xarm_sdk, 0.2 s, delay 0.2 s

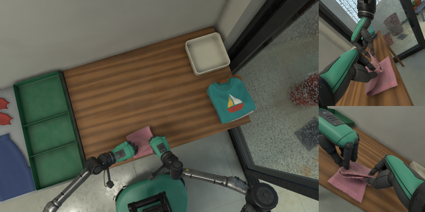R 470 -153 92, 19 23 -95, 97 10 22, 0, tips 15 36 125, 16 54 126, 6 45 65, -10 42 58, -22 41 52. L 464 -69 83, 6 -35 -94, -8 93 -35, 0, tips 15 -35 126, 17 -51 125, 6 -44 65, -11 -42 57, -22 -41 52. Base. Camera 465 -191 1164, 16 -5 -99, -32 -95 0
right.set_servo_cartesian([470.3, -153.2, 92.3, 167.2, -11.9, 98.4])
right.set_gripper_position(0)
right.move_thumb(15.4, 35.9, 125.0)
right.move_index(16.5, 53.6, 126.2)
right.move_middle(6.5, 44.7, 64.6)
right.move_ring(-9.6, 41.8, 57.6)
right.move_little(-21.5, 41.3, 52.2)
left.set_servo_cartesian([463.5, -68.6, 82.7, -159.3, 1.7, -174.6])
left.set_gripper_position(0)
left.move_thumb(14.8, -35.1, 125.7)
left.move_index(16.6, -51.1, 125.4)
left.move_middle(6.5, -44.4, 64.8)
left.move_ring(-10.5, -42.0, 57.3)
left.move_little(-21.9, -41.4, 52.4)
base.move(0.0, 0.0, 0.0)

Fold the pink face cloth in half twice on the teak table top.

right.set_servo_cartesian([457.2, -153.0, 74.9, 164.5, -11.3, 98.8])
right.set_gripper_position(2)
right.move_thumb(16.1, 46.0, 121.5)
right.move_index(18.5, 42.8, 122.3)
right.move_middle(6.5, 44.8, 64.7)
right.move_ring(-10.0, 41.3, 57.6)
right.move_little(-21.0, 40.6, 52.2)
left.set_servo_cartesian([453.8, -67.0, 66.9, -157.7, 2.9, -175.0])
left.move_thumb(16.1, -48.3, 121.8)
left.move_index(18.2, -41.3, 121.5)
left.move_middle(6.5, -43.9, 65.1)
left.move_ring(-10.2, -42.0, 57.3)
left.move_little(-21.1, -40.6, 53.1)
base.move(0.1, 0.0, 0.0)
